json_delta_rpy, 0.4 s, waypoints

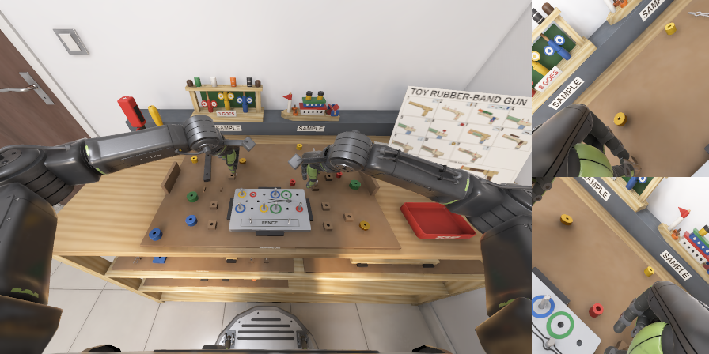R 483 -128 84, 2 0 -100, 98 18 2, 8, tips 15 31 125, 16 63 126, 7 44 74, -10 41 66, -21 39 59. L 543 109 81, 0 1 -100, -98 19 0, 0, tips 15 -38 125, 16 -56 126, 7 -45 65, -10 -41 59, -22 -41 53. Base. Head 0 46. Camera 104 0 493, 69 0 -72, 0 -100 0

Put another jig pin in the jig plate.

{"right": {"position": {"x": 29.4, "y": -46.1, "z": -12.4}, "rotation": {"roll": -0.3, "pitch": 0.7, "yaw": -4.2}, "thumb": {"thumb_x": 0.1, "thumb_y": -0.2, "thumb_z": 0.0}, "middle": {"middle_x": 0.0, "middle_y": 0.1, "middle_z": -0.5}, "ring": {"ring_x": -0.1, "ring_y": 0.2, "ring_z": 0.1}, "little": {"little_x": -0.4, "little_y": -0.2, "little_z": 0.0}}, "left": {"position": {"x": -63.6, "y": -60.2, "z": -2.8}, "rotation": {"roll": 0.0, "pitch": 0.4, "yaw": -3.7}, "thumb": {"thumb_x": 0.9, "thumb_y": -9.5, "thumb_z": -3.1}, "index": {"index_x": 1.0, "index_y": 9.4, "index_z": -3.1}, "middle": {"middle_x": 0.0, "middle_y": 0.0, "middle_z": -0.2}, "ring": {"ring_x": -0.1, "ring_y": -0.2, "ring_z": 0.0}, "little": {"little_x": 0.5, "little_y": -0.1, "little_z": 0.7}}, "base": {"forward": 0.0, "left": 0.1, "turn_left": 0.0}}
